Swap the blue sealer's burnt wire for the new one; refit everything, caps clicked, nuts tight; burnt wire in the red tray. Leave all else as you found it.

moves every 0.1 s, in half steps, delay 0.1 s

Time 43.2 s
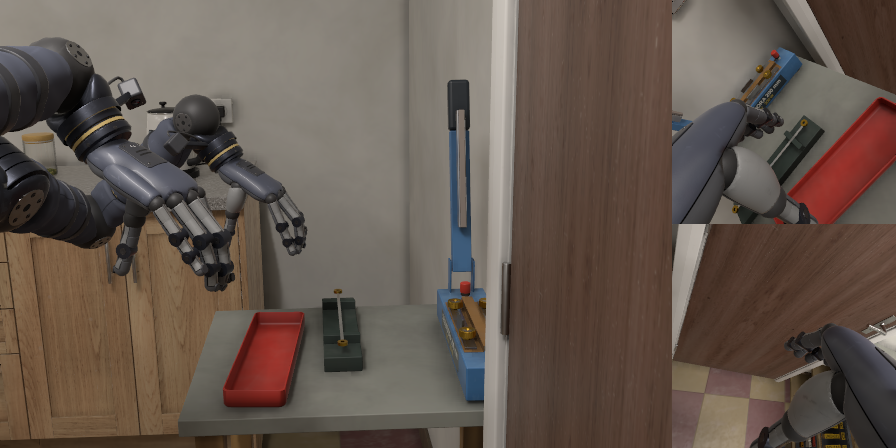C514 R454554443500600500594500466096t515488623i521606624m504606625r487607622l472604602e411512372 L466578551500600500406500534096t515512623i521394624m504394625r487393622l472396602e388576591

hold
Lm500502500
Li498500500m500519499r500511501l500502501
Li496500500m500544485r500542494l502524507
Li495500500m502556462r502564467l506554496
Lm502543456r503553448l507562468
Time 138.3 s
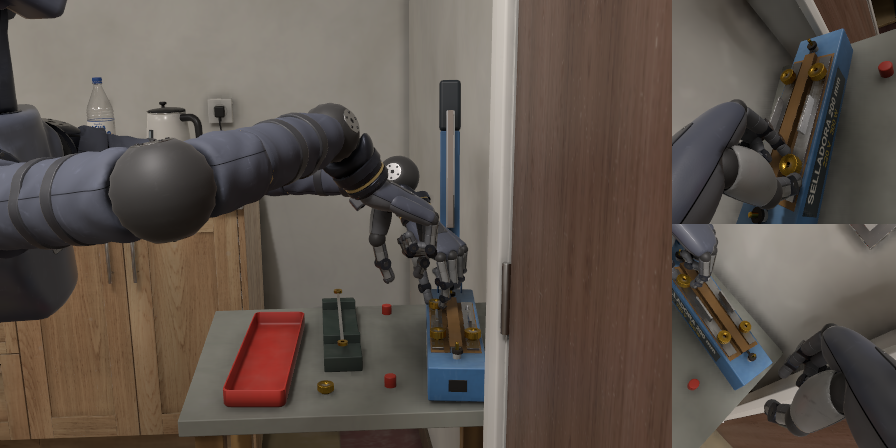C514 R519576505500600501595500532015t515526624i515568625m507543574r490541566l479539560e458530425 L537606563503600495445506583009t515471624i515436625m507456574r490460565l479461559e451560614

Lm500500497r500500497
L500498500500494500500i503521492m500500497r500500497l501500498
L498498499502470501500m500500497l501499498e490488526
L498498499502444501500m500500497r500500497l500499498
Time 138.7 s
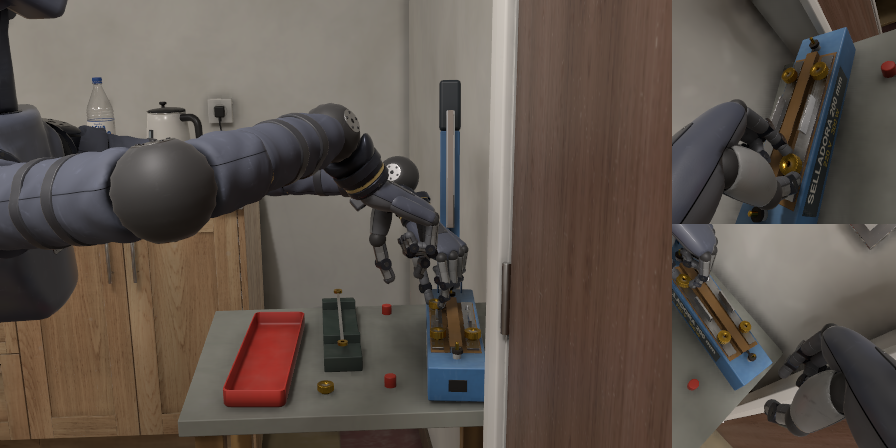C514 R519576505500600501595500532015t515526624i515568625m507543574r490541566l479539560e458530425 L538607563503600495441506580008t514470624i517438625m507456570r491460562l479461556e451560615

L498500499500432500500m500500497r500500497l500500498
L498500499498428499500e489502519
L498500499498426499500t504478492m500500497r499499497l500500498e494530499
L498500499500420500500e500538480
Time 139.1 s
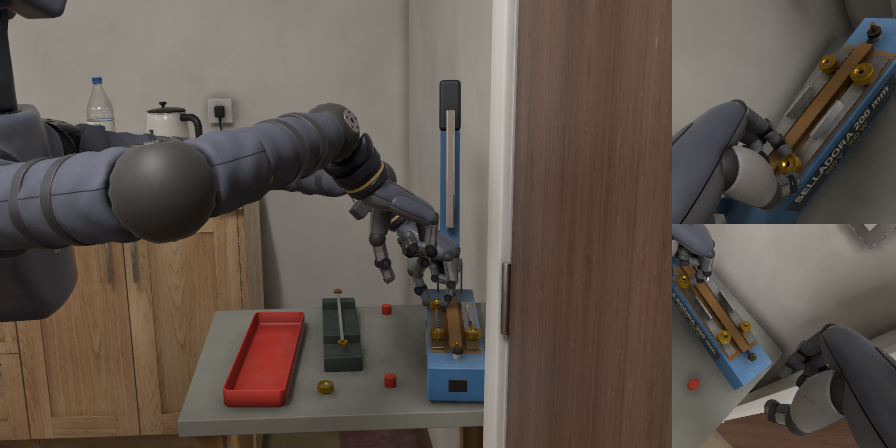C514 R519575505500600501595500532015t515526624i515568625m507543574r490541566l479539560e458530425 L537606563505600498409506541007t514469624i517437625m507456566r491460559l479460553e448558621

L500500500500412500500m500500497
L500500500500404500500t505479493m500499498r500499499l500499499
L501502503502398501500
L500502504502408501500e530488421
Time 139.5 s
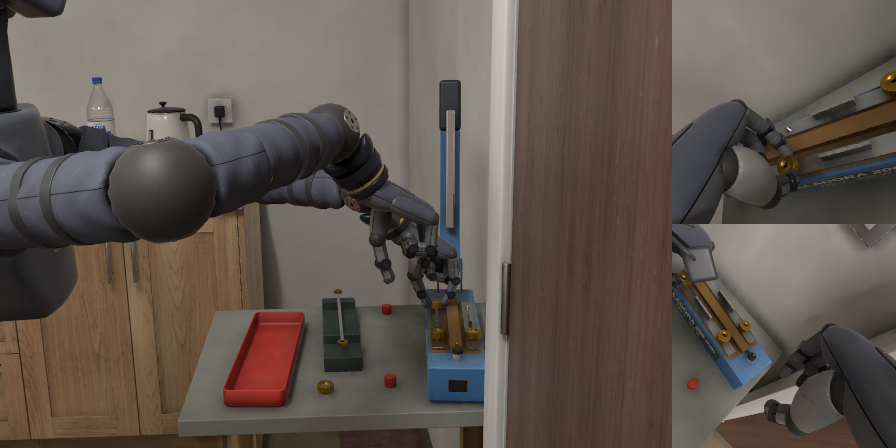C514 R519576504500600501595500532015t515526624i515568625m507543574r490541566l479539560e458530425 L538606562506600501403506475005t515467623i517439625m507455563r490459557l478459552e451563614

L497502505502446501500t504481493r500498499l500499499
hold
hold
hold
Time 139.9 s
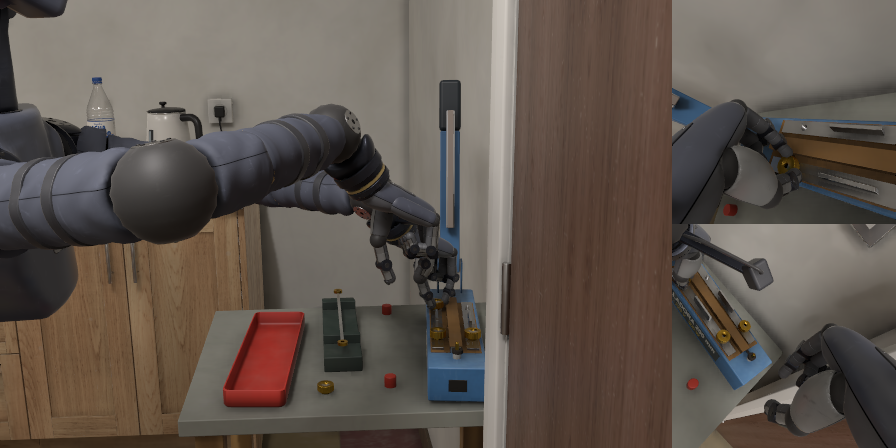C514 R519576504500600501595500532015t515526624i515568625m507543574r490541566l479539560e458530425 L538606562506600503417507445005t517467623i517438625m507455563r490457556l478458551e455562603

Lt501488496i501513495
Lt499497499i500503499
Lt499501500i500499500
Lt499503500i500498500
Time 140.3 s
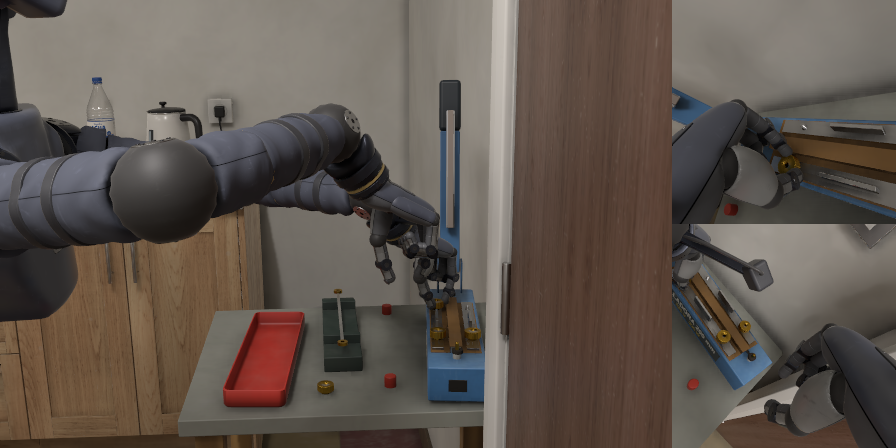C514 R519576504500600501595500532015t515526624i515568625m507543574r490541566l479539560e458530425 L538606562506600503417507445006t518467624i517437625m507455563r490457556l478458551e455562603

Lt499503500i500497500
Li500498500
Lt500502500
Lt500501500
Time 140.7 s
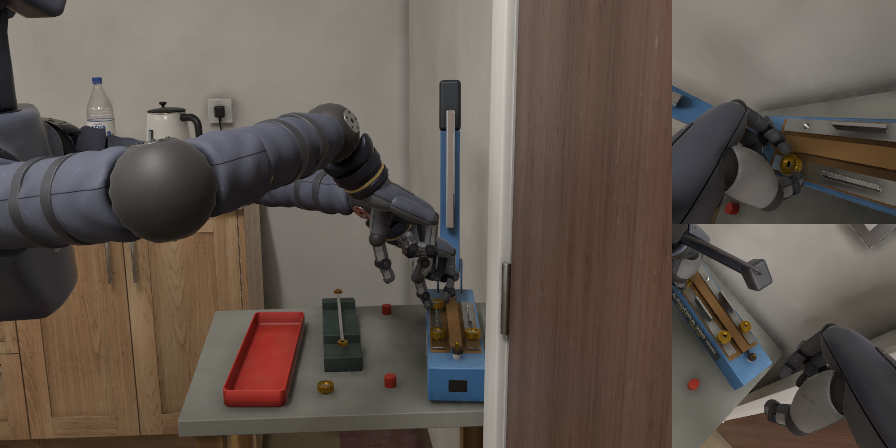C514 R519576505500600501595500532015t515526624i515568625m507543574r490541566l479539560e458530425 L537606563505600504417506445011t517471624i517434625m507455563r490457556l478458551e455562603

L499502502500512500500
L499500502500552500500
L499498502499588502500e472500580
L498498504499598502500
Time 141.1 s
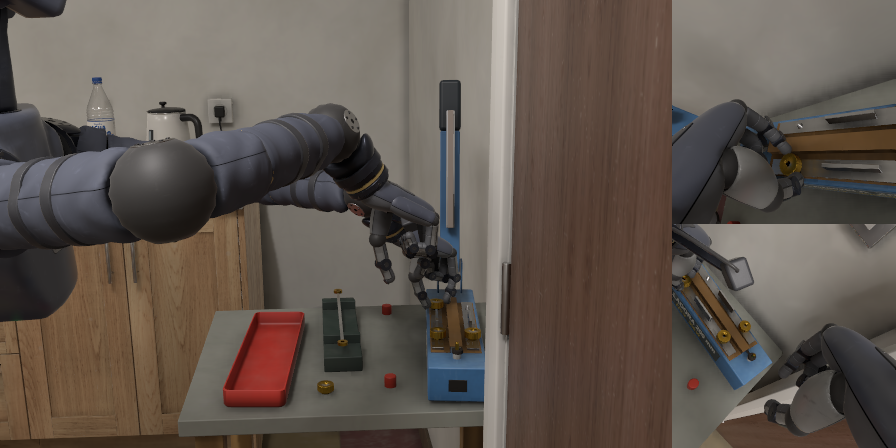C514 R519576504500600501595500532015t515526624i515568625m507543574r490541566l479539560e458530425 L537606563506600502405506468012t517472624i517434625m507455563r490457556l478458551e453562608

L499500502500596500500e476492557
L501500498498588499500t500501500m500500501r500500501l500500501
L501500498498580499500
L500500500498574499500
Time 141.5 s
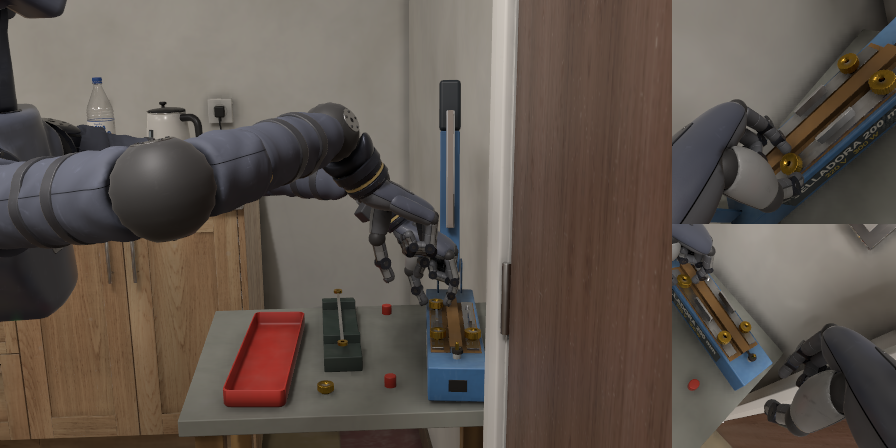C514 R519575505500600501595499532015t515526624i515568625m507543574r490541566l479539560e458530425 L537606563505600499407505536013t517472624i517433625m507455563r490457556l478458551e448561620

L502500501498574499500i500501500
L502502501500574500500t499501500i499500500m500501504r500502503l500500501
L500502500500558500500t499502501i499499500m500500506r500501504l501503503
L499500497500528500500i499499500m500500506l501503503
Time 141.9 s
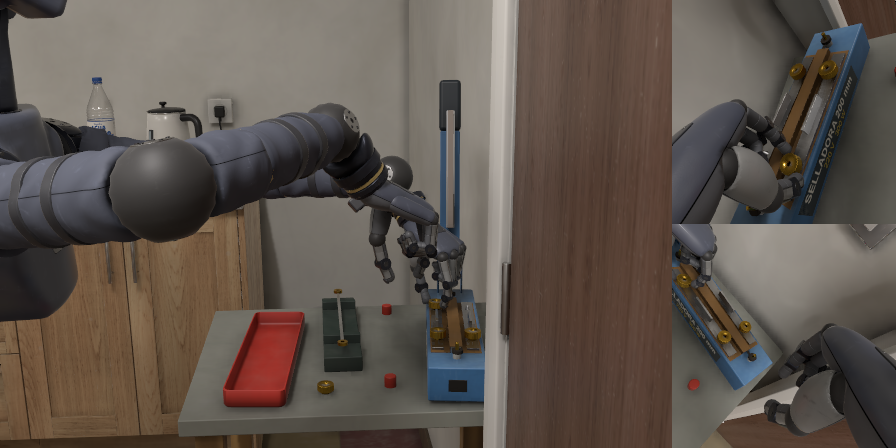C514 R519576505500600501595500532015t515526624i515568625m507543574r490541566l479539560e458530425 L537606563504600496435506576013t517472624i517434625m507455565r490458557l478458552e450562616

Lt499501500i499499500m500501505r500500504l500501503
Li499499500m500501504l500500502
Lt499500500
Lm499500502r500500502l501500502
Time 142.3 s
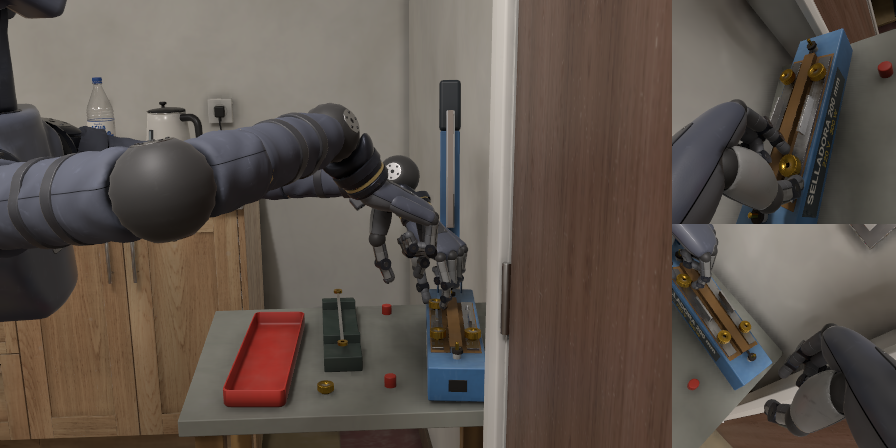C514 R519575505500600501595500532015t515526624i515568625m507543574r490541566l479539560e458530425 L537606563503600495445506583014t516474624i516432625m507456572r490459563l478460556e451562614

Lt499497500i499503500m499500502r500501503l501500504
Lt500495500i500504500
L502502501i500504500m500500501
Lt500501500i500505500
Lt500496499i500504499
